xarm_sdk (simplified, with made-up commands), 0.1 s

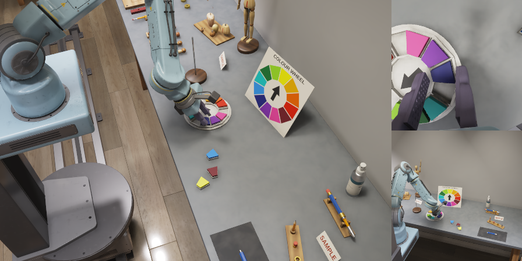R 497 -152 695, 43 -21 -88, -45 -90 0, 34. Camera 271 -939 1576, 16 64 -75, 95 -32 -7
arm.set_servo_cartesian([497.0, -152.5, 694.8, 180.0, -28.5, -26.5])
arm.set_gripper_position(400)

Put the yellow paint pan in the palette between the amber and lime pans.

arm.set_servo_cartesian([483.9, -181.8, 711.8, 180.0, -28.5, -31.5])
